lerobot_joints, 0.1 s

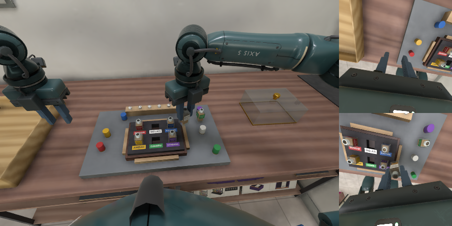R joints 96 31 -91 105 -84 91 -129, 423 -88 151, 0 0 -100, 40 -92 0, 25. L joints 95 61 -88 110 -86 95 -131, 429 278 162, 1 1 -100, -1 -100 -1, 36. Torso joints 349. Base. Camera 110 -8 478, 70 -7 -71, -10 -99 0
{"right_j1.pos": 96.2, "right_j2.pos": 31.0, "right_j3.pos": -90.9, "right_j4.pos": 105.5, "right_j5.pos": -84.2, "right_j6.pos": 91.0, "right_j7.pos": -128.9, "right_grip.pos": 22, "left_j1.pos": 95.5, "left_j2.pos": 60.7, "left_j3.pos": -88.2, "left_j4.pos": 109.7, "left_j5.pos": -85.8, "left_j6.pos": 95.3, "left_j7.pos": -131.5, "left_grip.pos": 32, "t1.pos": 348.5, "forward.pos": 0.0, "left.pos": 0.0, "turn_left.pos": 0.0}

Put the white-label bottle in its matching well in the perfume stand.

{"right_j1.pos": 95.9, "right_j2.pos": 21.7, "right_j3.pos": -91.0, "right_j4.pos": 96.5, "right_j5.pos": -84.4, "right_j6.pos": 90.5, "right_j7.pos": -119.1, "right_grip.pos": 0, "left_j1.pos": 95.4, "left_j2.pos": 60.8, "left_j3.pos": -88.2, "left_j4.pos": 109.8, "left_j5.pos": -85.8, "left_j6.pos": 95.3, "left_j7.pos": -131.5, "left_grip.pos": 32, "t1.pos": 348.6, "forward.pos": 0.0, "left.pos": -0.1, "turn_left.pos": 0.0}
